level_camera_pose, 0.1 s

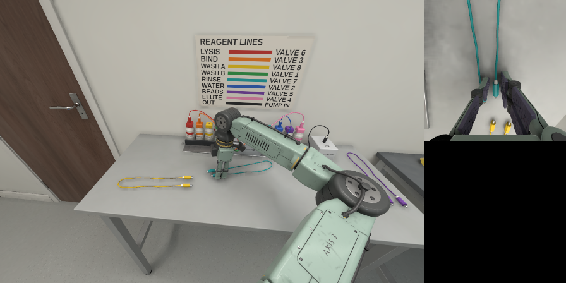R 34 492 466, -8 100 -2, 17 0 -99, 23. Base. Head 6 36. Camera 1363, 0 58 81, 100 0 0
R508623367492600498517500401023 B500500500 E500500

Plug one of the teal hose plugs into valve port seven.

R508623366493600498517500401000 E500501
